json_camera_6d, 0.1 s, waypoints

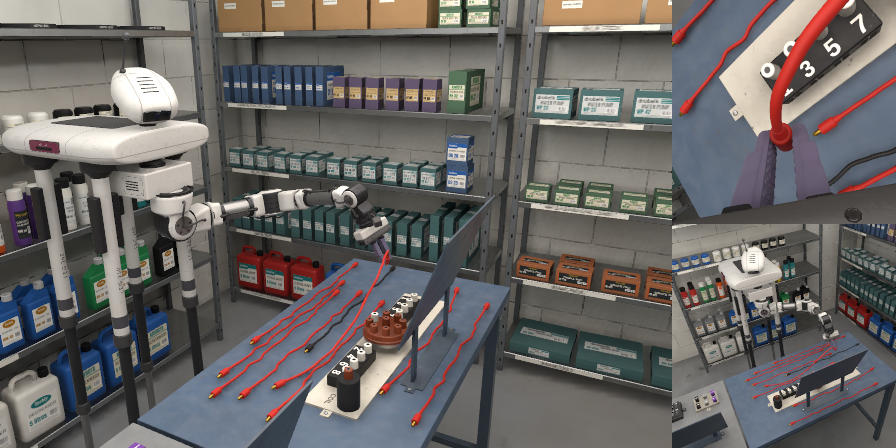R 159 109 1786, 44 88 15, -76 46 -47, 15. Base. Camera 835, -1 -95 -31
{"arm": {"position": [0.159, 0.109, 1.786], "rotation": [0.482, -0.092, -0.871, -0.756, 0.460, -0.467], "gripper": 0.015}, "base": [0.000, 0.000, 0.000]}

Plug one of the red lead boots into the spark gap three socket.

{"arm": {"position": [0.163, 0.113, 1.763], "rotation": [0.571, -0.368, -0.734, -0.616, 0.399, -0.679], "gripper": 0.000}, "base": [0.000, 0.000, 0.000]}
